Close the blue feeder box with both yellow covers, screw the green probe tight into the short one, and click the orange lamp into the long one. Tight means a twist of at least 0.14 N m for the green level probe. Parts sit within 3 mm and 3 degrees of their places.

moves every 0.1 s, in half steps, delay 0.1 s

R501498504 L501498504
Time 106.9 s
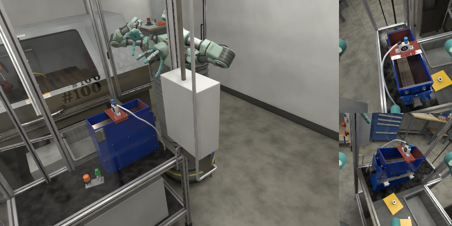C532 R435600635500538408402517507142t500418647i571541647m429541647e384611723 L462604545425551457438472573142t500582647i571459647m429459647e565602544

L511494511507498499500
L526490525520496497500
L540486537531494494500
L546486545537492494500
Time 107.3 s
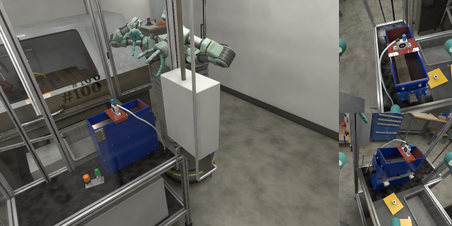C532 R435600635500539408402517507142t500418647i571541647m429541647e384611723 L466603548427556461436465569142t500582647i571459647m429459647e566601545

L548486548540492491500
L548484548540490491500
L547484546538490490500
L547484546538490490500
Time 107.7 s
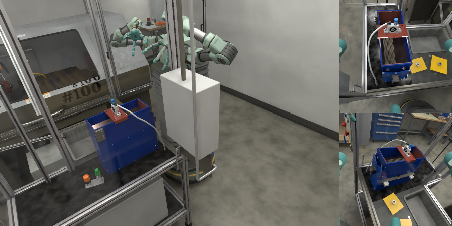C532 R435600636500539408402517507142t500418647i571541647m429541647e384611723 L475601557432568472430453554142t500582647i571459647m429459647e569597548

L548486548538490487500
L548486548538488487500
L546486545535488487500
L540488539531488488500
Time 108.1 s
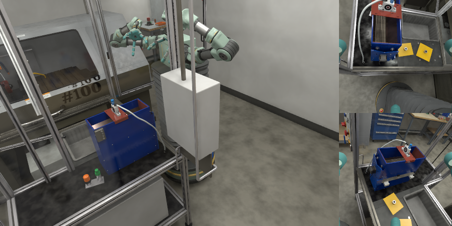C532 R435600636500539408402517507142t500418647i571541647m429541647e384611723 L483599565439578485423447537142t500582647i571459647m429459647e571594551

L530490530523492491500
L517494517513496496500
hold
hold
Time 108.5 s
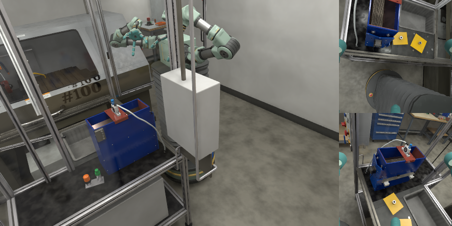C532 R435600636500539408402517507142t500418647i571541647m429541647e384611723 L487599569442581492420446528142t500582647i571459647m429459647e572593552

hold
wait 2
L503496506
hold
hold
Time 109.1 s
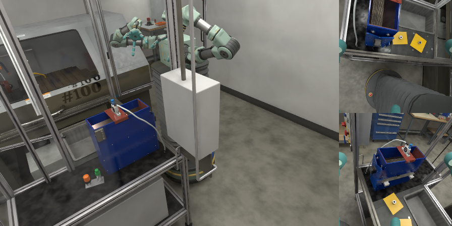C532 R435600636500539408402517507142t500418647i571541647m429541647e384611723 L487599569442581492420446528142t500582647i571459647m429459647e572593552

L501496504
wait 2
R501496504 L501496504
R501486504e500492500 L501486504e493490496
R500472503e500478500 L500472503e493474496
R501462501e500468500 L500462503e496464496
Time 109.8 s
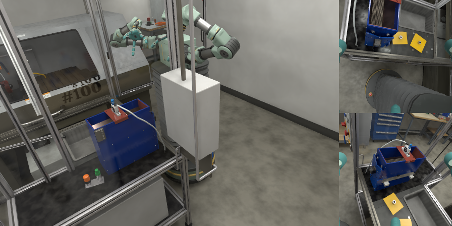C532 R435599636500539408402517507142t500418647i571541647m429541647e384609723 L487597569442581492420447528142t500582647i571459647m429459647e572591552

R503468503e500472500 L501468504e499468499
Le499484499
R501494504 L503494503
hold
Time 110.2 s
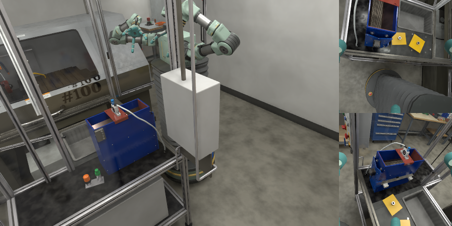C532 R435594635500538408402517507142t500418647i571541647m429541647e384605723 L487593569442581491420447528142t500582647i571459647m429459647e572587551

hold
hold
hold
B500501501
B503505509
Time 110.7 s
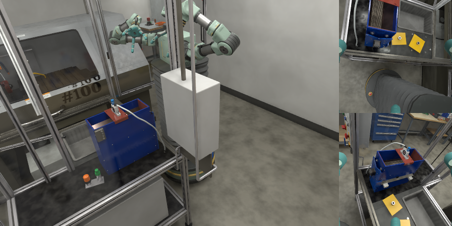C532 R435594635500539408402517507142t500418647i571541647m429541647e384605723 L487593569442581492420446528142t500582647i571459647m429459647e572587551

B506511521
B510519534
B513526546
B516532556
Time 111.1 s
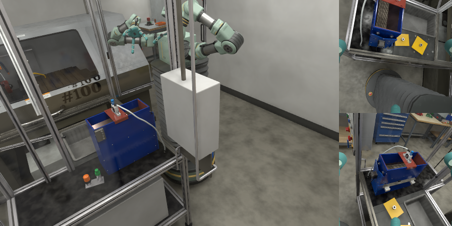C532 R438594625507538408402517500142t500418647i571541647m429541647e380605703 L495592563443581487418447523142t500582647i571459647m429459647e583587549

B518537564
B519540571
B520542575
B520543576
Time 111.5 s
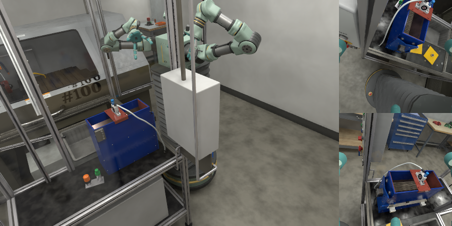C532 R451594592525539411404518480142t500418647i571541647m429541647e379605657 L519593542447581476416447506142t500582647i571459647m429459647e609587549

L503496506 B520543575
B519541571
B517537565
B515532557
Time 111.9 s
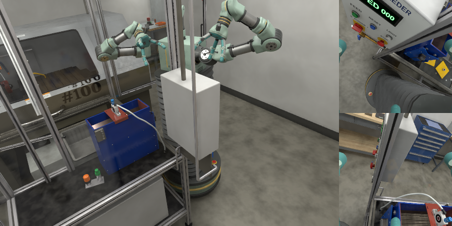C532 R470594565542539418409517462142t500418647i571541647m429541647e385605620 L546593530452581466416446489142t500582647i571459647m429459647e630587553

B513526548
B511520536
B507513523
B503506510
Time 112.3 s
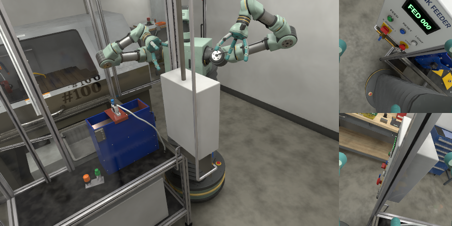C532 R488594547554539425416517449142t500418647i571541647m429541647e394605590 L569593524458581460419446477142t500582647i571459647m429459647e647587559

hold
hold
hold
hold
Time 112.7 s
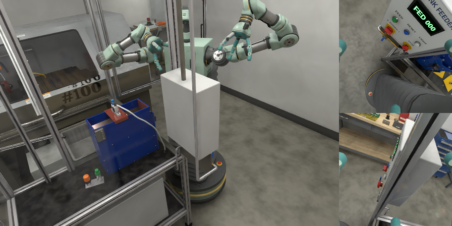C532 R489594546555538426417517447142t500418647i571541647m429541647e396605587 L570592524459581459419447476142t500582647i571459647m429459647e649586560

hold
R477516509514504500500t500507500i494496500m506496500
R446534523528510497500t500512500i490494500m510494500
R415552534544518495500t500511500i490494500m510495500
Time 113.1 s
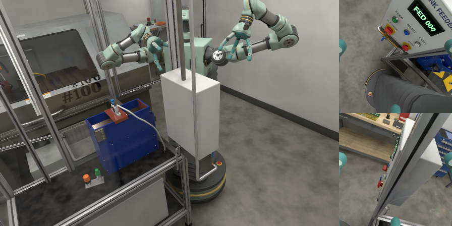C532 R489595546555540427417518448142t500420647i569540647m431540647e396605587 L571593523459581459419446475142t500582647i571459647m429459647e649587559

R400562542554522494500t500509499i491495499m509495499
R390572546558526495500t500506500i491495500m509495500
R387580546561530495500t500505500i490495500m509494500
R386584547561534498500t500506500i490494500m510494500
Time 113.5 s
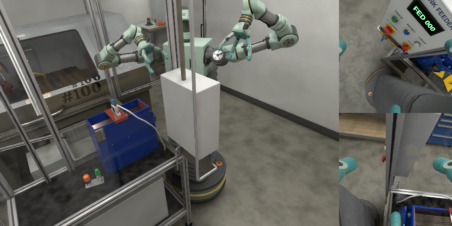C532 R468609553546563437411536471112t500434647i555531647m445532647e385612606 L570592524459581459419447476142t500582647i571459647m429459647e649587559

R387584549559538500500t500507500i490494500m510494500
R387584552557542502500t500508500i490494500m510494500
R389584553554544503500t500508500i490494500m510494500
R389586553551546505500t500508500i490494500m510494500
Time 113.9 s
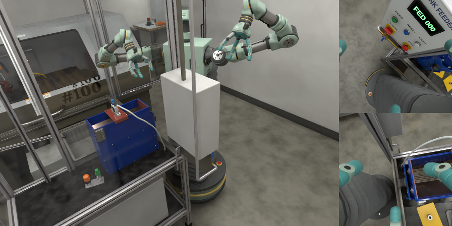C532 R450624561535581453409541503091t500442647i544525647m456525647e381615621 L571592523459581459419446475142t500582647i571459647m429459647e649587559

R390588554550546507500t500508500i496498500m505497500
R391590556545548508500t500508500i495498500m505498500
R396592557541550510500t500511500i496498500m504498500 L500498503
R399592560538552512500t500503500i495497499m505498499
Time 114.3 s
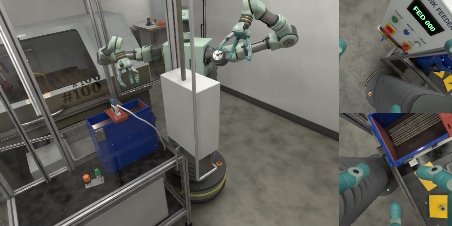C532 R429640571521594473414531541072t500452647i536521647m464521647e379617637 L570592524459581459419446476142t500582647i571459647m429459647e649587559

R400594564534552514500t500513497i482489494m518489494
R403596567530552513500t500505500i500499500m501500500
R406598570524554513500t500512498i490494497m510494497
R413598574520554511500t500499501i508505502m492505502
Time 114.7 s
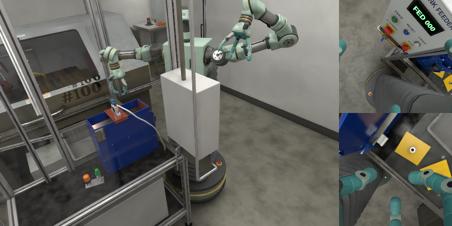C532 R407661584507599492435511575049t500464646i526515645m474515645e381620655 L570592524459581459419447476142t500582647i571459647m429459647e649587559

R418600580516554510500
R428604584510552507500i508505502
R435606588504552504500m496502501
R441610588500550503500
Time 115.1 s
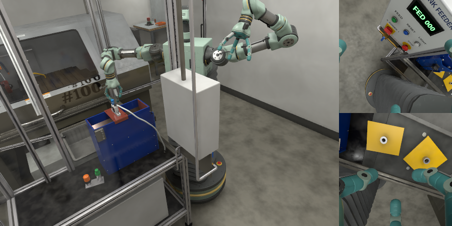C532 R392680598501600500464500593058t500463646i532518646m468519646e385619670 L570592524459581459419447476142t500582647i571459647m429459647e649587559

R445612587499550501500
R450616580499544501500
R455618571500540500500
R464612557499532501500
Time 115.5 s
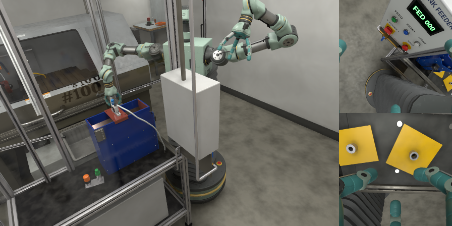C532 R383699612500600500490500600059t500463646i533519646m467519646e388616677 L570592524459581459419447476142t500582647i571459647m429459647e649587559

R473602544499524501500
R485586527499514501500
R493568513
R497540506
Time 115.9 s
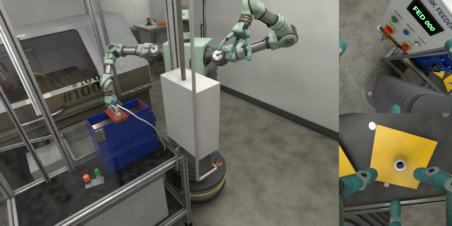C532 R377719620500600500507500600059t500463646i533519646m467519646e388619676 L570592524459581459419447475142t500582647i571459647m429459647e649587559

R500516503501502501500
R501500501
hold
hold
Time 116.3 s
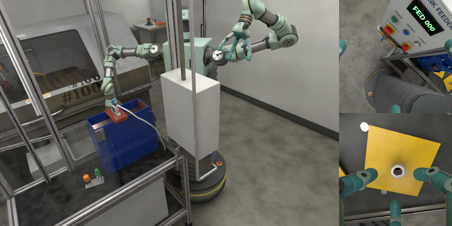C532 R376724621500600501509499600059t500463646i533519646m467519646e387621674 L570592524459581459419447476142t500582647i571459647m429459647e649587559

hold
hold
R500496500
R501494501
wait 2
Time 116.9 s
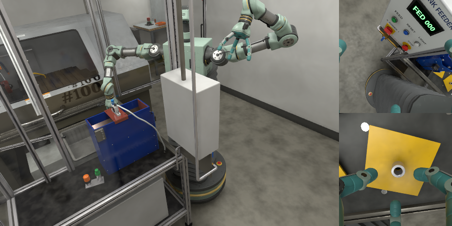C532 R376724621500600501509499600059t500463646i533519646m467519646e387621674 L570592524459581459419447476142t500582647i571459647m429459647e649587559

hold
R500516503497500500500t500504500i497498500m503498500
R500534506i496498500m504498500
R500552508t500504500i496498500m504498500
R501556507t500503500i496498500m504498500
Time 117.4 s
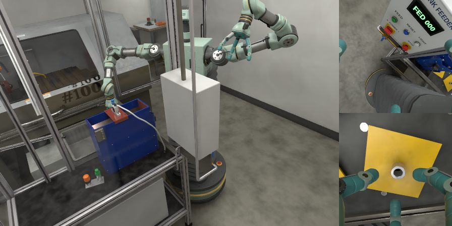C532 R376727621500600500509500600054t500466646i531518646m469518646e387622674 L570592524459581459419447476142t500582647i571459647m429459647e649587559

R501552504t500507498i491495497m509494497
R501544501t500502500i498499500m502499500
R501526501t500507498i491495497m509495497
Rt500498501i503501501m497502501
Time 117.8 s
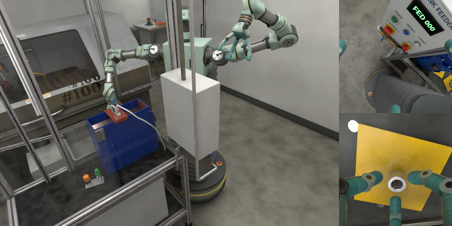C532 R376737622500600500509500600040t500471645i524514645m476514645e386627670 L570592524459581459419447475142t500582647i571459647m429459647e649587559

Ri503502501m497502501
Ri505503502
hold
Rt500503501i498498501m503498501
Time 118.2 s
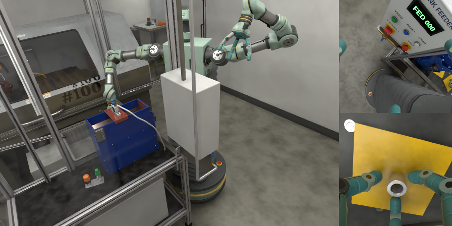C532 R376738622500600500509500600044t500470646i526515646m474515646e386628669 L570592524459581459419447476142t500582647i571459647m429459647e649587559

Rt500511500i490494500m509494500
Rt500512500m510494500
Rt500504499i497499499m502499499
Rt500508497i489494495m511494495
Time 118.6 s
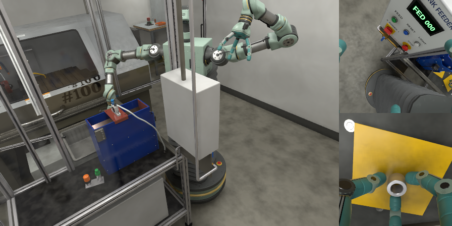C532 R376738622500600500509500600026t500480647i519511647m482510647e386628669 L570592524459581459419447476142t500582647i571459647m429459647e649587559

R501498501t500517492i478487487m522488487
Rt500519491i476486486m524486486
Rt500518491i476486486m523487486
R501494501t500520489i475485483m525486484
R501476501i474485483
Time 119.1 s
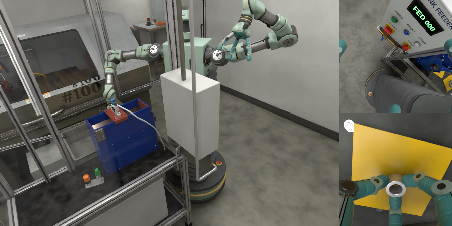C532 R376738622500600500509500600021t500482645i517509645m484509645e386628669 L570592524459581459419447476142t500582647i571459647m429459647e649587559

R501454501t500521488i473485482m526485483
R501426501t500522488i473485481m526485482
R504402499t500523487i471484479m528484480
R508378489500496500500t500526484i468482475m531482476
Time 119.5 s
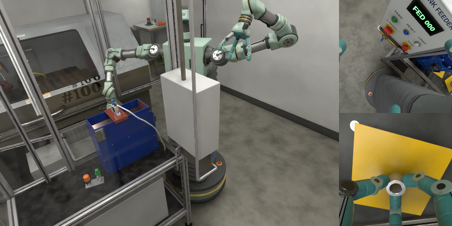C532 R376729622500600500509500600021t500482645i516509645m484509645e387622674 L570592524459581459419447475142t500582647i571459647m429459647e649587559

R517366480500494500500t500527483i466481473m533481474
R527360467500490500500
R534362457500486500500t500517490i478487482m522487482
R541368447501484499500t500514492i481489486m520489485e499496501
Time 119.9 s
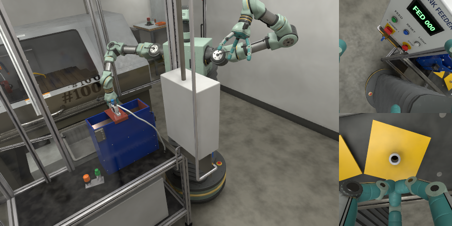C532 R379705618499600499505501600000t500493640i505502639m495502639e390613680 L570592524459581459419447476142t500582647i571459647m429459647e649587559

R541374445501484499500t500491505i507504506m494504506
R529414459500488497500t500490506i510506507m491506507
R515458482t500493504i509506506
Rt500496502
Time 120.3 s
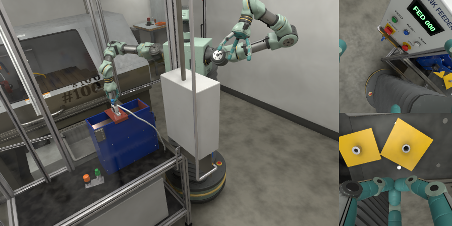C532 R385686609500600499496501600010t500485646i511506645m489506645e389614679 L570592523459581459419447475142t500582647i571459647m429459647e649587559

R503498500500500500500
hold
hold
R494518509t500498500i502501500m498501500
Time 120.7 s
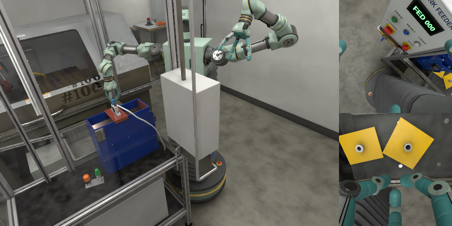C532 R386686609500600500495500600017t500483646i514508647m486508647e389614678 L570592524459581459419447476142t500582647i571459647m429459647e649587559

R486540514500502500500t500490500i509505500m491506500
R475572523500504500500t500482500i516509500m484510500
R469594526500506500500t500482500i516510500m484510500
R470608527
